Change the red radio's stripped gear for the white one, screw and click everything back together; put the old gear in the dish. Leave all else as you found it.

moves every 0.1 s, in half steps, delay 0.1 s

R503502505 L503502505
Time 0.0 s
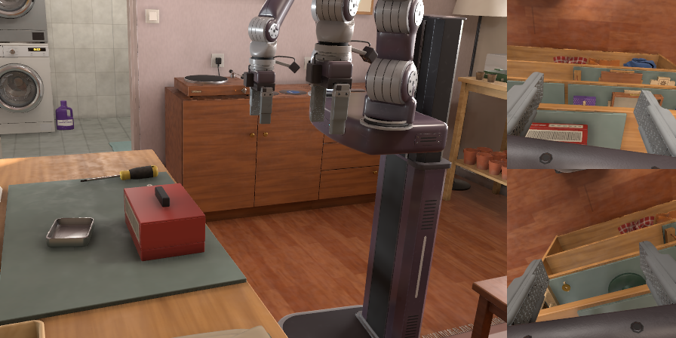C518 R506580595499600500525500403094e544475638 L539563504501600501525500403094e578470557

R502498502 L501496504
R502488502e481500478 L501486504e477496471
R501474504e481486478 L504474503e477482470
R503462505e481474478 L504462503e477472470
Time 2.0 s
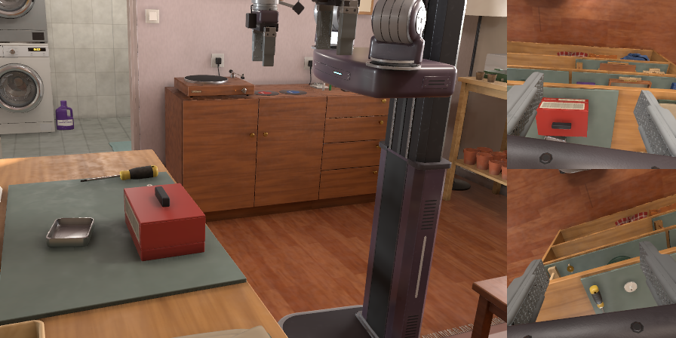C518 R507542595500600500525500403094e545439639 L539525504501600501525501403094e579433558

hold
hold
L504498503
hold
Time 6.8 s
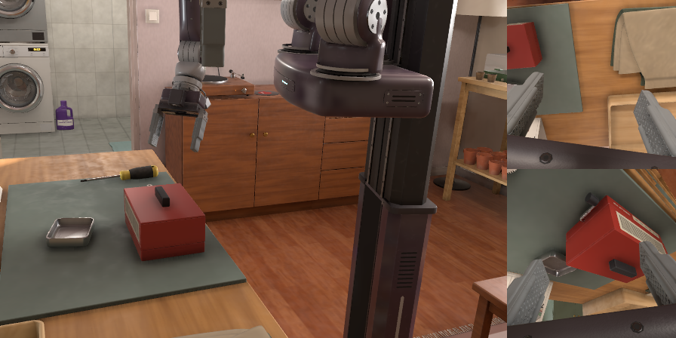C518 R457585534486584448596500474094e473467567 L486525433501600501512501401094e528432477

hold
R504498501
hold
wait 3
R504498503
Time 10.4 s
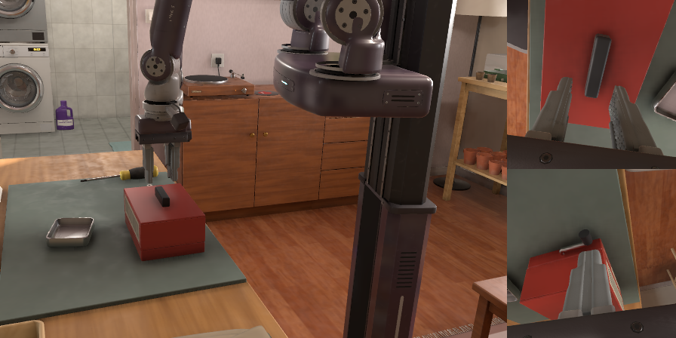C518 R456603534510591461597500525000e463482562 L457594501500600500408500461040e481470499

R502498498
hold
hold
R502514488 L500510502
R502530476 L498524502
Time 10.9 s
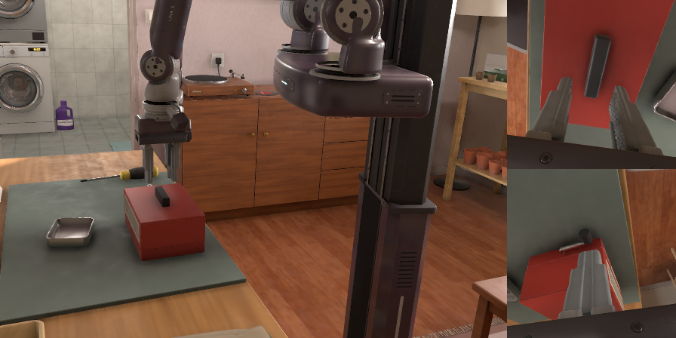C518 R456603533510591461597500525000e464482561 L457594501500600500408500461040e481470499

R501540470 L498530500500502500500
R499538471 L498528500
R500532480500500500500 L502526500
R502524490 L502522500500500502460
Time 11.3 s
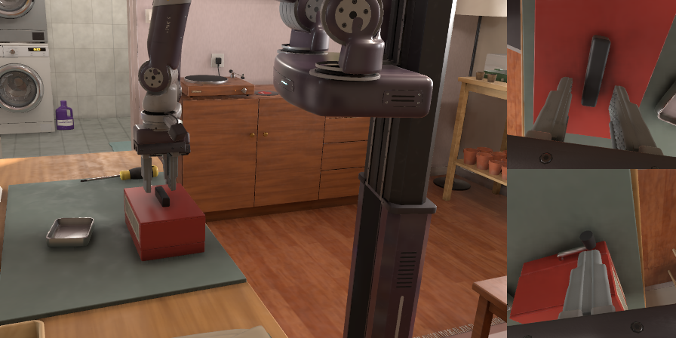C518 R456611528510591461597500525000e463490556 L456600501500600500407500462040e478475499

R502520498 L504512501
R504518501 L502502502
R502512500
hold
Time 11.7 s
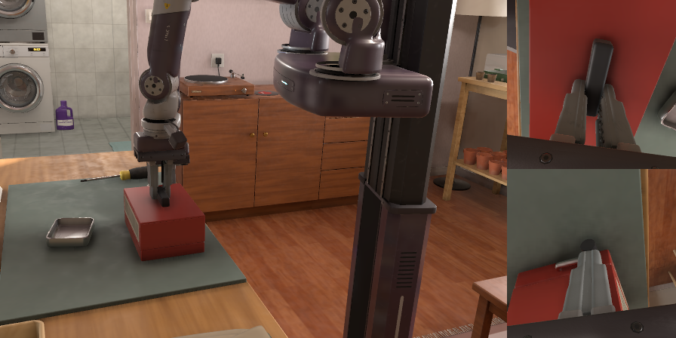C518 R456616526511591461597500525000e463495555 L456603501500600500407500462015e477478499

hold
L502496502
L502490502
L502486502
L502480502
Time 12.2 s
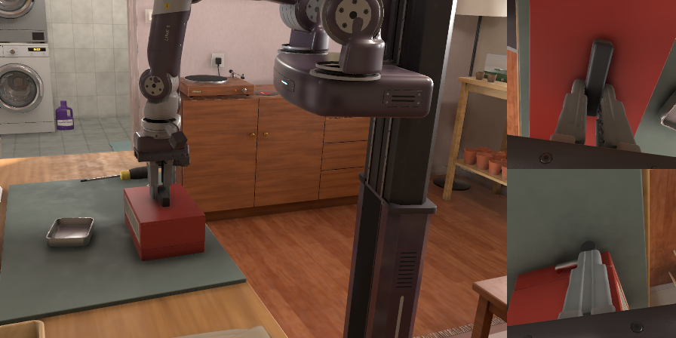C518 R456616526511591461597500525000e463495555 L456603501500600500408500462015e477477499

L502482500
L500486500
L500488500
hold
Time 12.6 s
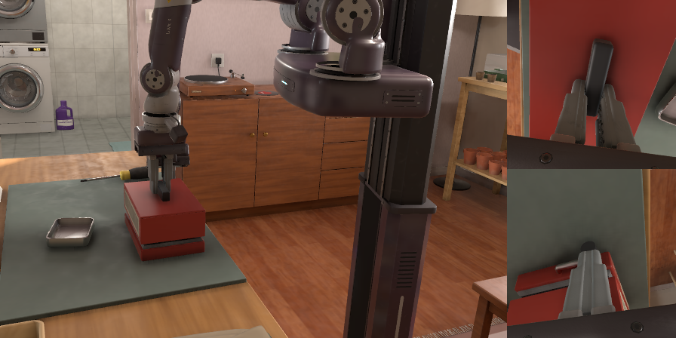C518 R456616526510591461597500525000e463495555 L456599501500600500407499462015e478474499

hold
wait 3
L504496501
hold
hold
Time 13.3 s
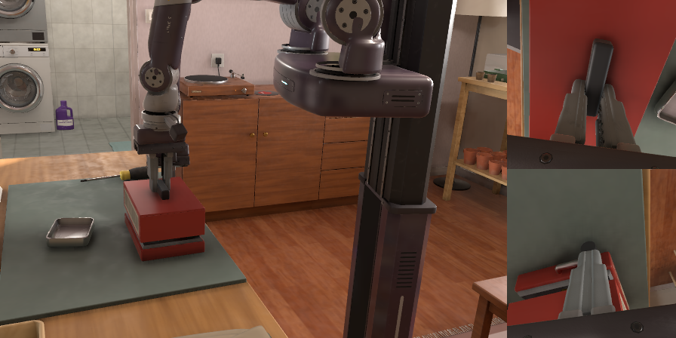C518 R456616526510591461597500525000e463495555 L456599501500600500407500462015e479474499

hold
R498486514 L502482500
R493470529500502500510 L502466500
R489460551498512500507 L504450501
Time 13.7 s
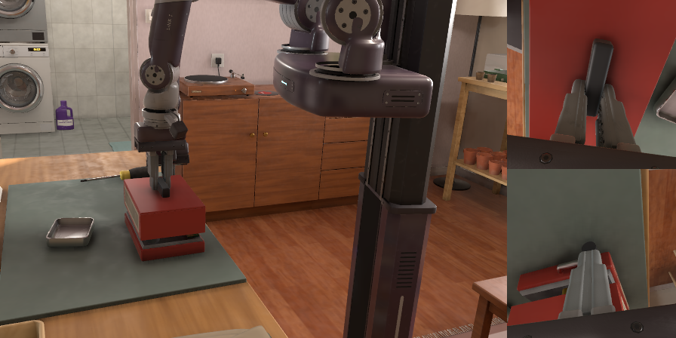C518 R455614528510591461597500525000e462494556 L456597501500600500407500462015e479473499

R488462567498526502503 L502442498
R486472579498544502500 L496438489
R487484585496558501513 L487444471
R489492587496564501500 L470466440
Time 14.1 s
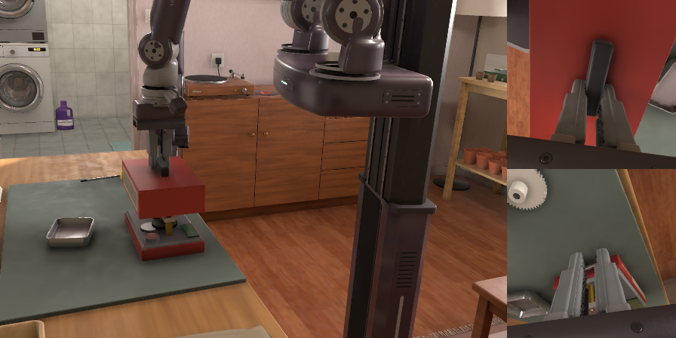C518 R452608543500591458600501501022e461487568 L455585499499600500407499462015e484464498

R486492589497564504509 L455486413
R484494589498564502500 L447498399
R486494589498564502509 L443498397
R488492591497564504500 L445498397
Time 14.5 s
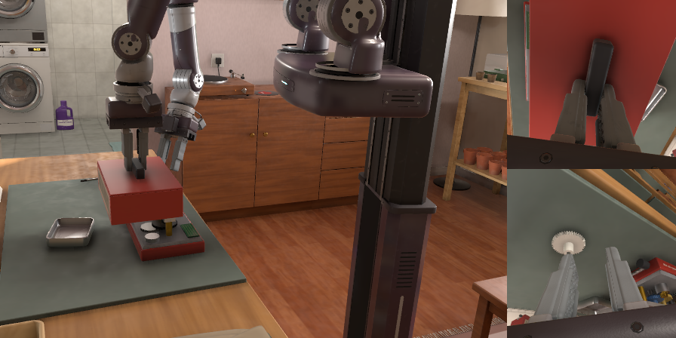C518 R448606562479589459590501456040e462485584 L446583481500600501407501462015e483464487

R488492593497566504509 L447498399
R488494593498564502500e506500558 L455512413e491520470
R488494591498562502505 L462530428e475552459
R490494578498554502500 L477552455e475562471
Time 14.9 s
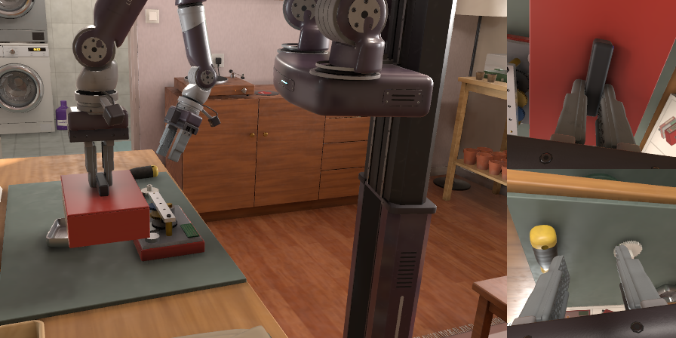C518 R445605581461588471560500420054e465485598 L436585462500600500407500462015e479470475

R491494561498542502500 L489568480e476564486
R496496534500524502500 L499572496e477562492
R500498512 L502570500
L502556500
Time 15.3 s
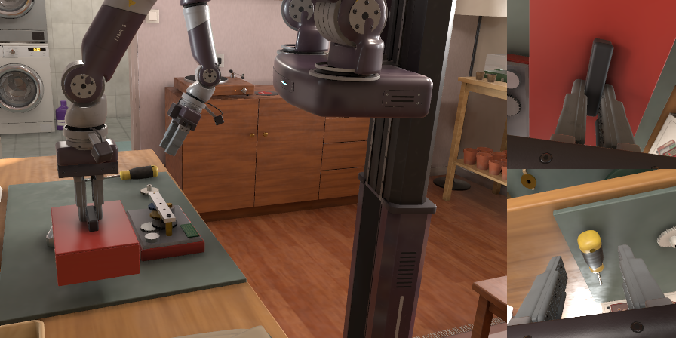C518 R443604592454587480538499407054e467485605 L434599457500600500407500462015e474483471

L502540500
L502528500
L502522502500500500525
hold
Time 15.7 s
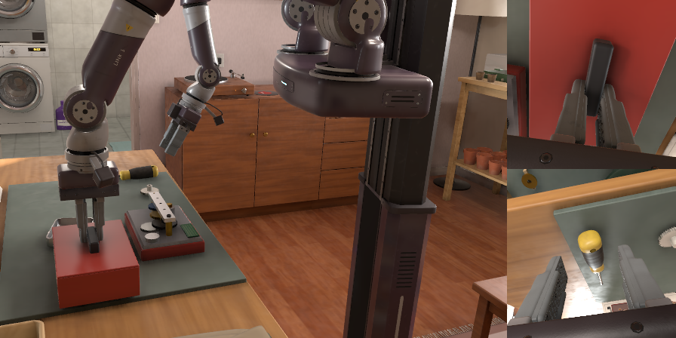C518 R443604592454587481538500408054e467485604 L434608457500600500407500462018e472491470

hold
hold
L502500500
hold
hold
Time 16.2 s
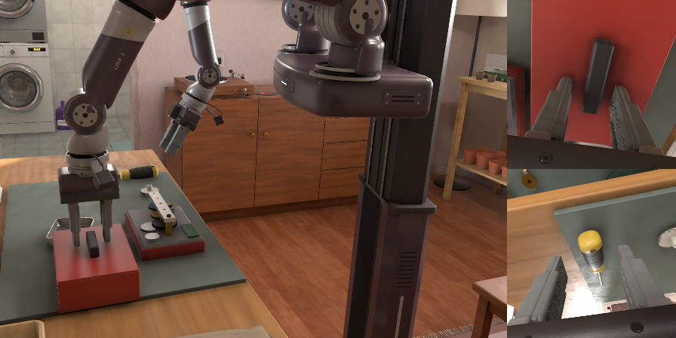C518 R443604592454587481538500408054e467485604 L434609458500600500407500462040e472493470

hold
R489508496492500523500 L502480498
R477516492482502546500 L504460499
R473520493478502557500 L518440501502498502500
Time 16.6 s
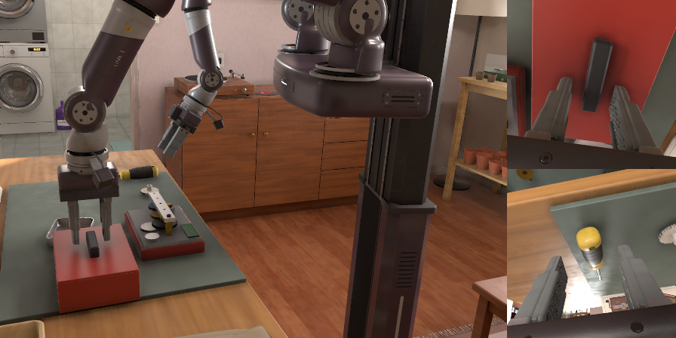C518 R441606591445581477538500408054e466488606 L434606457500600500407500462040e472492470

R473518493477502561500 L536432500506496503503
R475518494477502563500 L566452495515492507500
R477516492476502565500 L595480492524486512505
R477514492476502565500 L609496491528484515500
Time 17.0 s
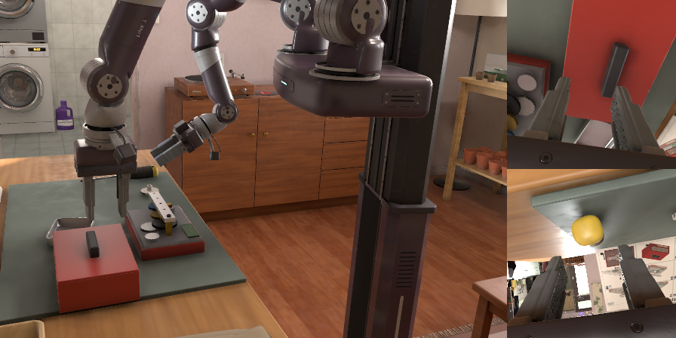C518 R435610589418546467537500407054e469512614 L443596457495600507409498458045e478478468

R479512492477502559500 L612500489526484513500
R479514490484502542500 L611502491526486513500
R479516490492500523500 L609502493526486513504
R475516492 L603502492524486512500
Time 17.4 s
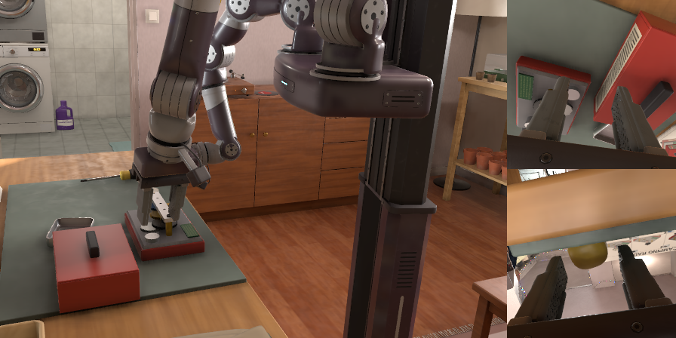C518 R430614587407510463537500407054e476538614 L466595456482595524415498447049e494474458

R477514492 L595502492522488512500
R485508495500502500500 L574500495519490509500
L551500497513492504500
Re500500498 L529500499e527508497
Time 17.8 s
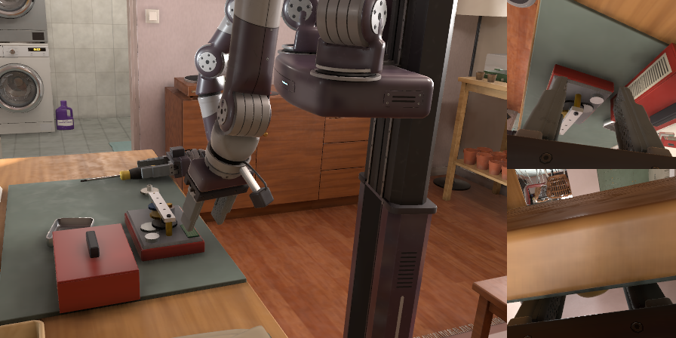C518 R426616586407507463537500407054e475543610 L483595455472589536420499440049e510476449

L512500502502500500500
hold
hold
hold
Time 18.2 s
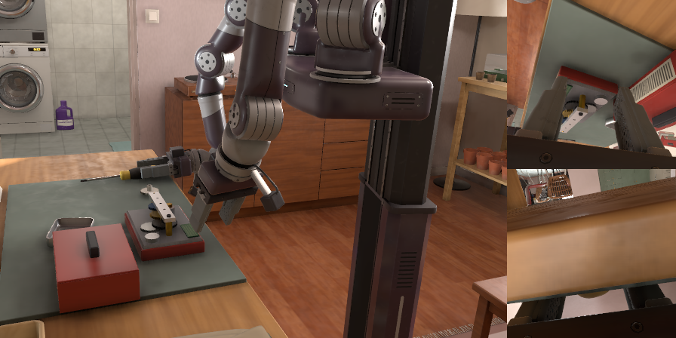C518 R426616586407508464536500407054e475543609 L486595455471588537421500439049e514477449

R502500500
R502504500
R502506500
R502506500
R502506500
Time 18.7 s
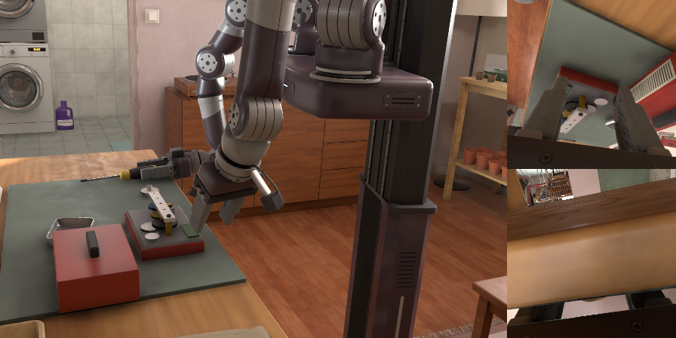C518 R426617586407508464537500407054e476545609 L486595455471588537421500439049e514477449

R502506500
R502504500
R502506500
R502506500
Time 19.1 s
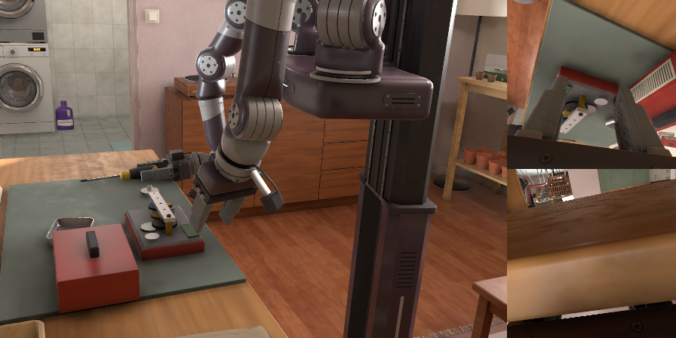C518 R426619586407508464537500407054e476546609 L486595455471588537421500439049e514477449

R502498500
hold
hold
hold
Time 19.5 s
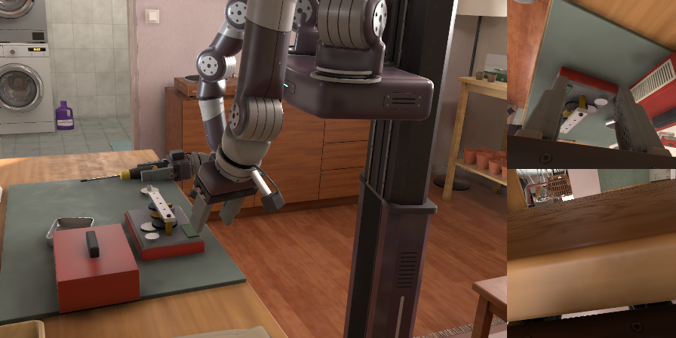C518 R426619586407507464536500407054e476546609 L486595455471588537421500439049e514477449

hold
hold
hold
R502496500500500500460
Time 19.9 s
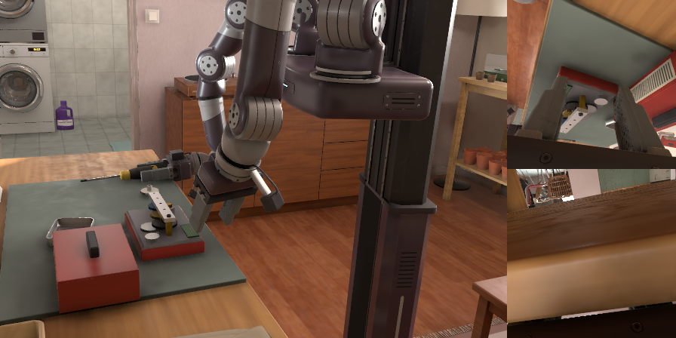C518 R426619586407508464536500407054e476546609 L486595455471588537421500439049e514477449

R502496500500500500460
R502498500500500500461
hold
hold
hold
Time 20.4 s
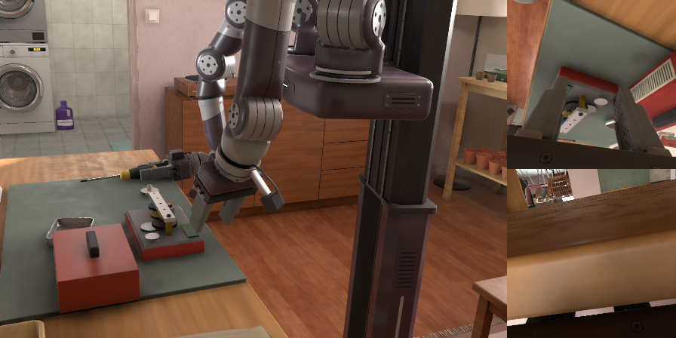C518 R426618586407508464537500407033e476545609 L486595455471588537421500439049e514477449

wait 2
R504478501
R506456501
R503436496
R498424487500500500500
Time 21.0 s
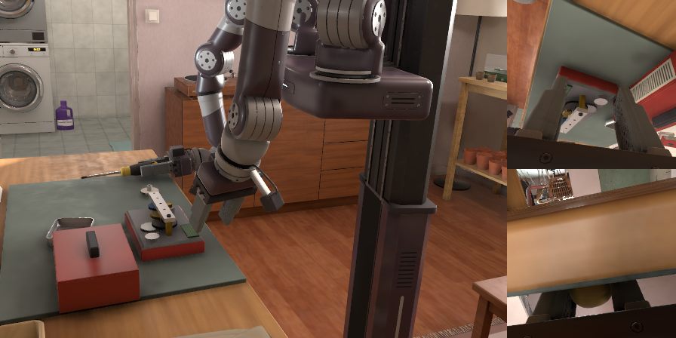C518 R427614586407509464536500407033e475541610 L485595455471588537421500439049e514477449

R489408472
R479392456500502498500
R473380444501502496500
R472376442502502498500
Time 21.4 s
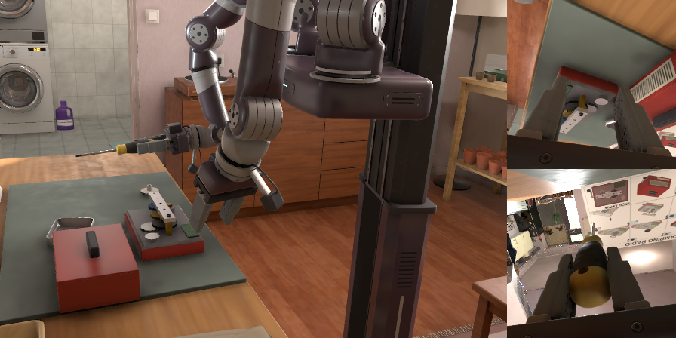C518 R424593579407512466535500406033e467515600 L486595455471588537421500439049e514477449

R470372440502502498500
R472374440500502498500
R473382444500502498500
R474392451500502498500
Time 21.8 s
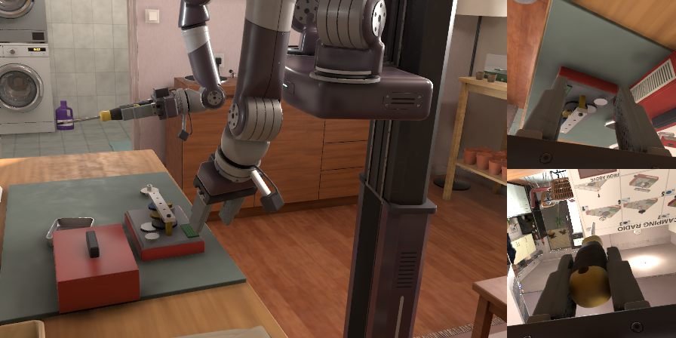C518 R418567566407516468533500406033e468487584 L486595455471588538421500439049e514477449

R482416462500500498500
R488440474500500498500
R494468487
hold
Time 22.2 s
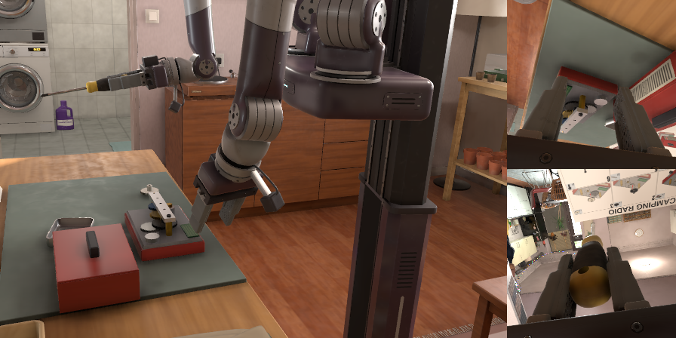C518 R414553559407518468532500405033e473474579 L486595455471588538421500439049e514477449

hold
hold
hold
hold
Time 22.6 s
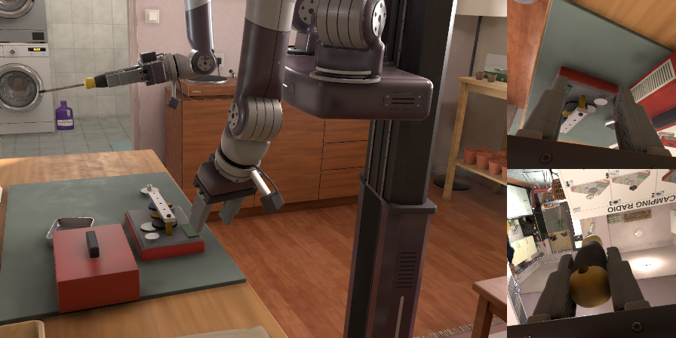C518 R414552558407518468532500405033e473473578 L486595455471588537421500439049e514477449

R501498504
hold
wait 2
R502498500
R499502492500498498500
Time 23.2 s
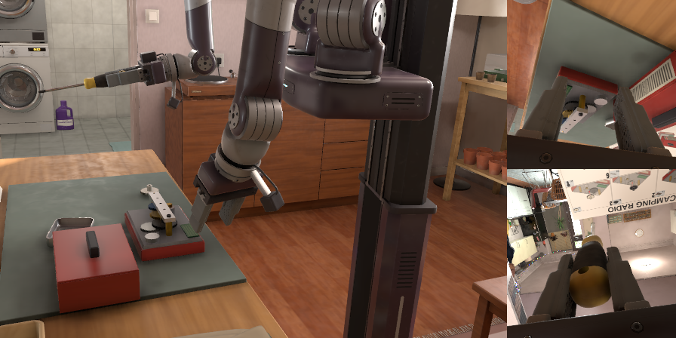C518 R414552559407518468532500405033e473473578 L486595455471588537421500439049e514477449

R496510475503494492500
R494516456509490485500
R495522438512488478500
R500524421513484472500
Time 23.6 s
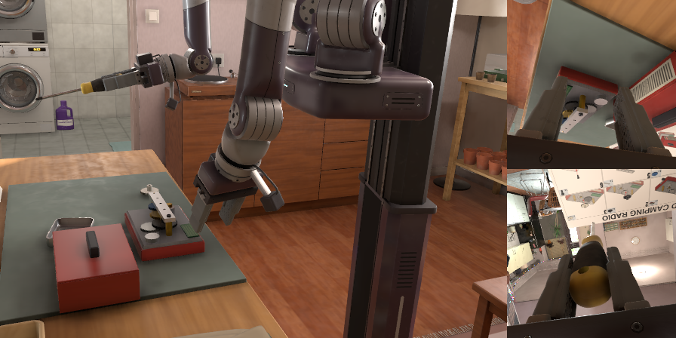C518 R413554553409524466536501407033e474472575 L486595455471588537421500439049e514477449

R508526408516480468500
R518524398520478465500
R534518390523478461500
R550510389523478461500
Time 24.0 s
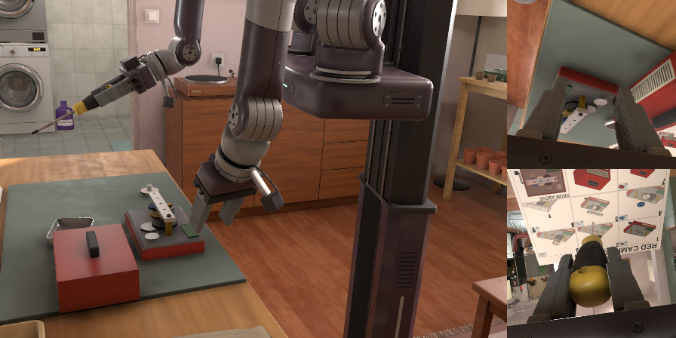C518 R413560534422548459548503412033e477466565 L486595455471588537421500439049e514477449

R568502392525476462500
R583492399527474460500
R595480409527476462500
R601472422526478466500
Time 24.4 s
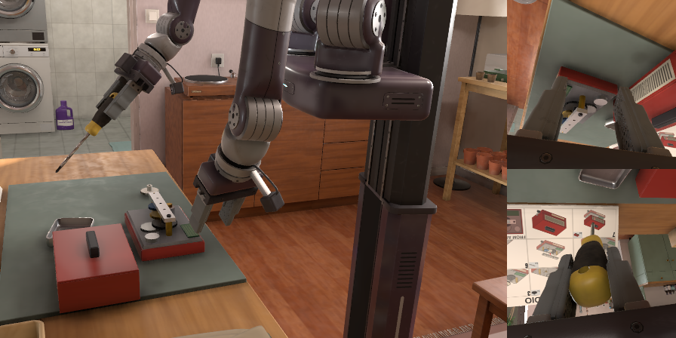C518 R427561510447575461563503422033e487458554 L486596454471588537421500439049e514477449

R607468434526478468500
R605466445523480472500
R594466460520482477500
R576470475515486482500
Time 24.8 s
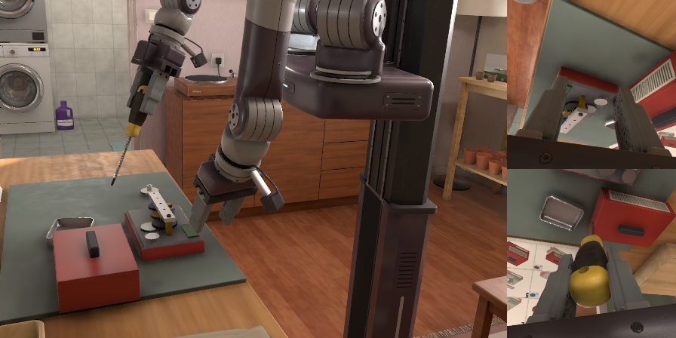C518 R448555496471591471574502433033e497451548 L486595455471588537421500439049e514477449

R555476485511490486500
R534486494506494491500
hold
R504496503
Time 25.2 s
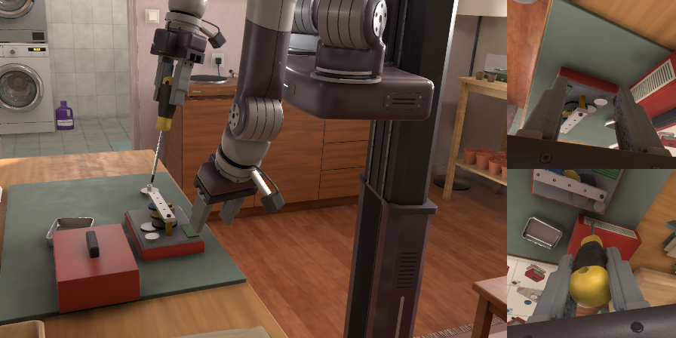C518 R461551492483596478580500440032e502449547 L486595455471588537421500439049e514477449

hold
R502498502
R502500502500504500500
R500502498499534496500
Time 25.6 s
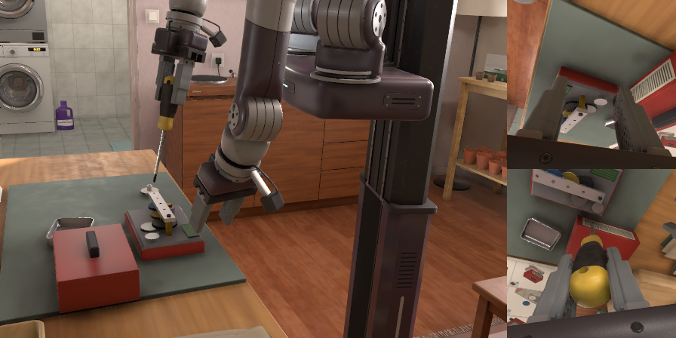C518 R461550492484596478580500440032e502449547 L486595455471588537421500439049e514477449

R499506494500570490500
R500510490498588486500
R500512490498590487500
R500510490496592487500
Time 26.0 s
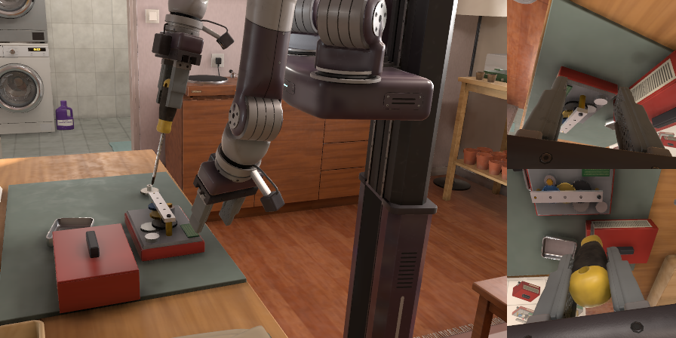C518 R461552490482597485548495413032e502451543 L486595455471588537421500439049e514477449

R502508490496594487500
R502510488496592487500
R502510488497592485500
R504510489497592485500
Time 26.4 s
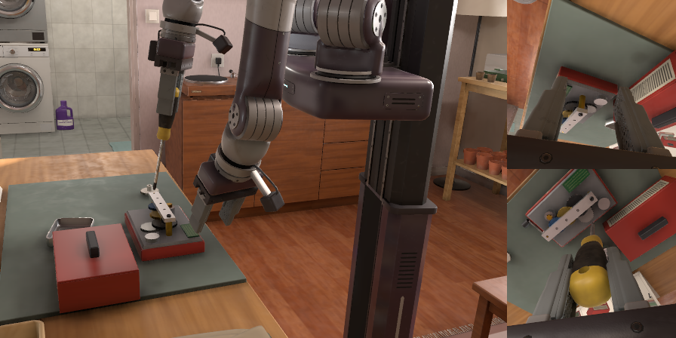C518 R461555488486599495482492402032e500456538 L486595455471588537421500439049e514477449

R504510489498592486500
R504510489498594487500
R504512489498590487500
R503516492497562491500
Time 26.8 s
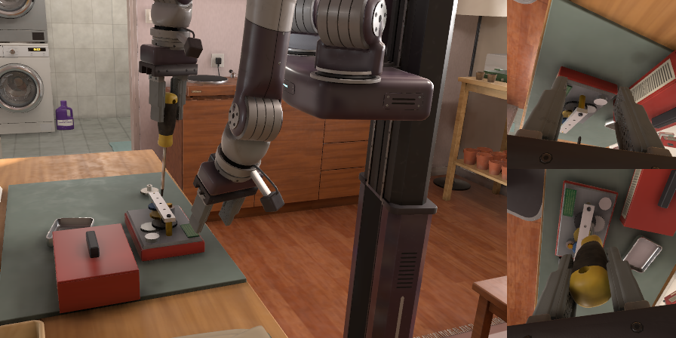C518 R461558484496600500418497442032e496464533 L486595454471588537421500439049e514477449

R503520496497530495500
R502514500498510500500
hold
R504498501500500500500
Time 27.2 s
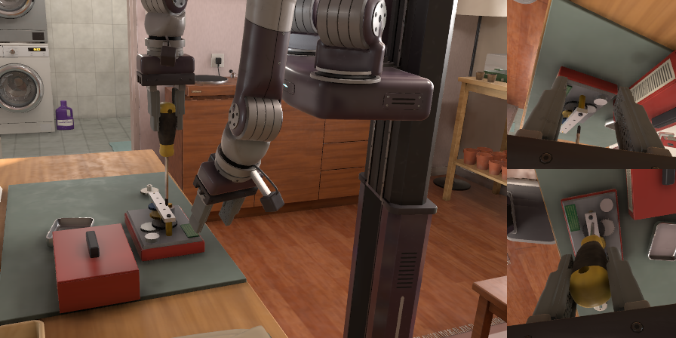C518 R461561483500600500408500461032e495466532 L486595455471588537421500439049e514477449

hold
R502496502
hold
hold
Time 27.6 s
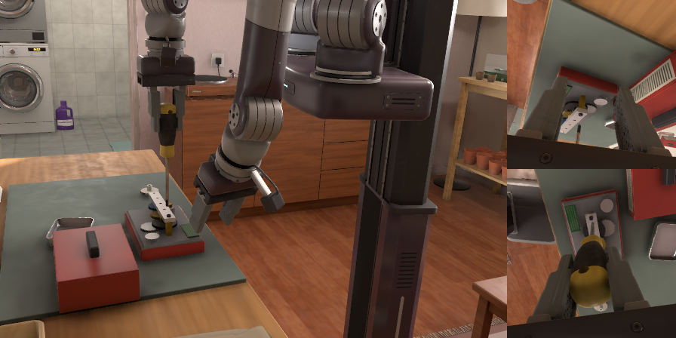C518 R462561483500600500408500461032e495466532 L486595455471588537421500439049e514477449

hold
hold
R502496502
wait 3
R504504503500514500500
R504512501500526498500
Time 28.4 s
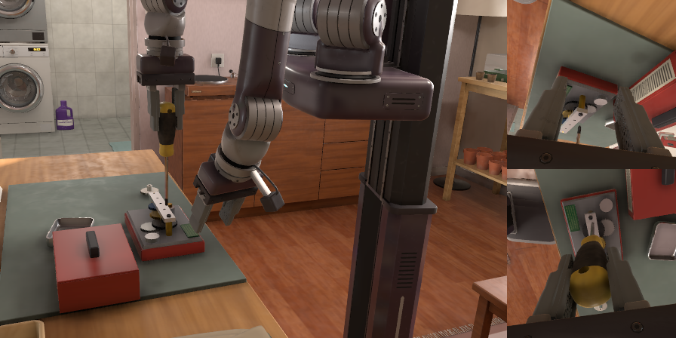C518 R461561483500600500408500461032e495466532 L486595455471588537421500439049e514477449

R504514499498532498500
R504512499498530500500
R504510503500518500500
R504510503500506500500
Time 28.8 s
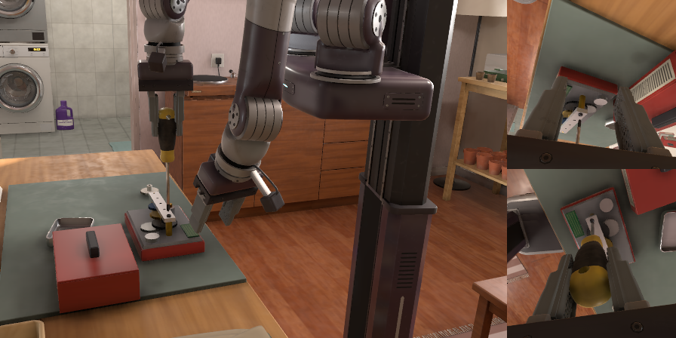C518 R462564482501600499402501481032e494468531 L486595454471588537421500439049e514477449

R502512502
R502512502500498500500
R501508504500490500500
R503508505500480500500
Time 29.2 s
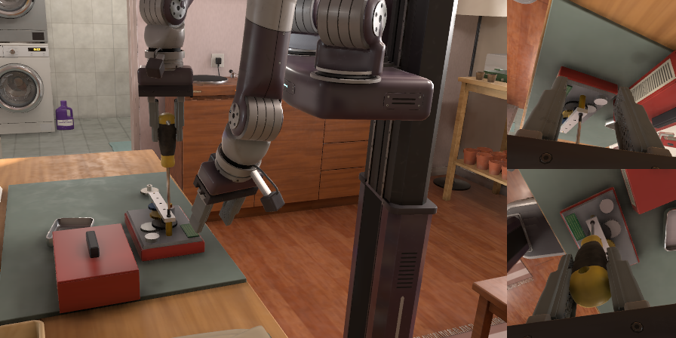C518 R462566482501600499401501484032e494469531 L486595455471588537421500439049e514477449

R501508504500472500500
R501508504500468500500
R501508504500460500500
R503508505500454500500
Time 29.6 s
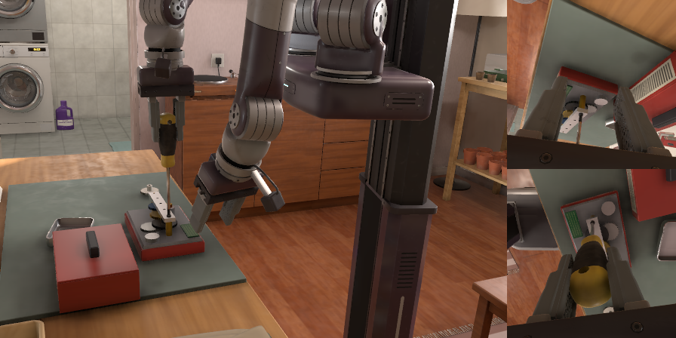C518 R462566482502600499406501466032e494469531 L486595455471588537421500439049e514477449

R503508505500446500500
R503508505500440500500
R501508504500418500500
R501508504500396500500
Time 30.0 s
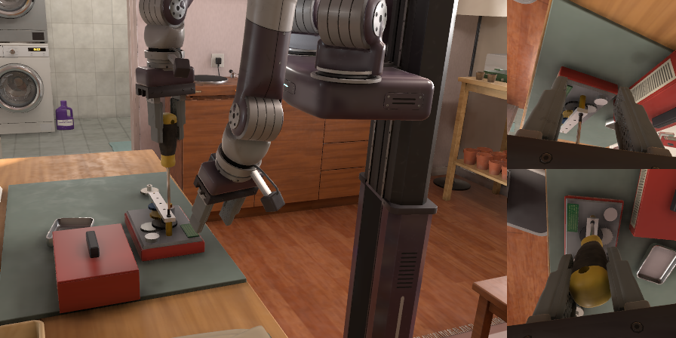C518 R462566482502600499425501434032e494470531 L486595455471588537421500439049e514477449

R501508504500386500500
R501508504500386500500
R501508504500386500500
R501506504500384500500
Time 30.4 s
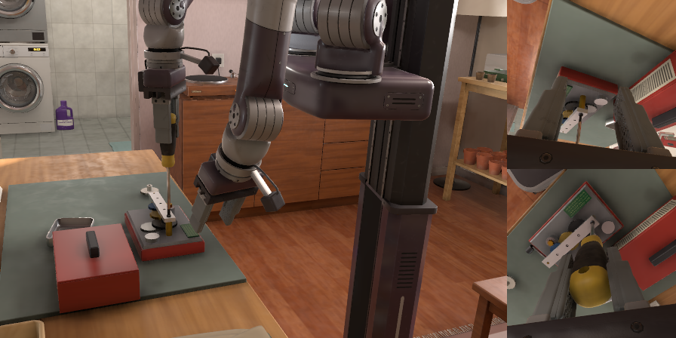C518 R462566483502600501494501400032e494470530 L486595455471588537421500439049e514477449

R501506504500384500500
R501504504500384500500
R501504504500386500500
R501504504500384500500
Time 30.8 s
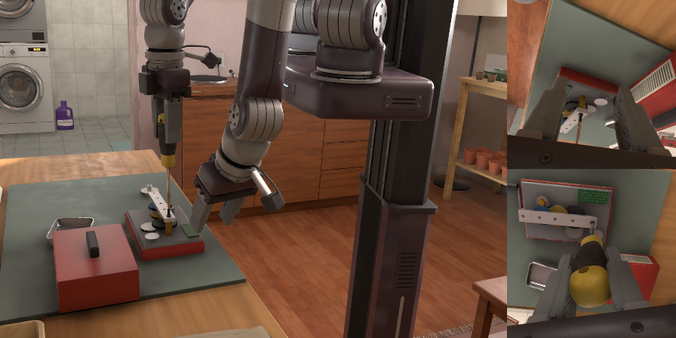C518 R462566483500600501577501436032e494470530 L486595455471588537421500439049e514477449

R501502504500384500500
R502502502500386500500
R502502502500384500500
R501502504500384500500
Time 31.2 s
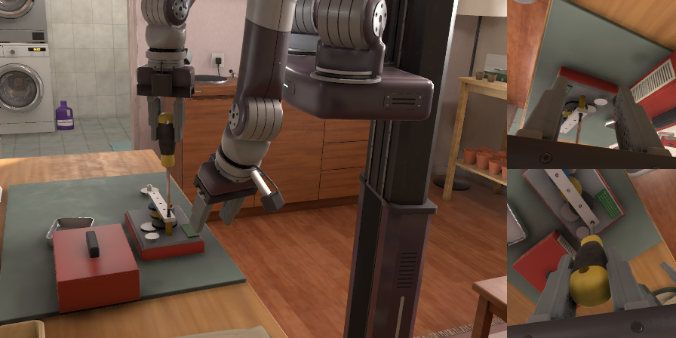C518 R462566483499600501600500504032e494470530 L486595455471588537421500439049e514477449

R501502504498384500500
R501502504498384500500
R504502503500382500500
R504502503500384500500
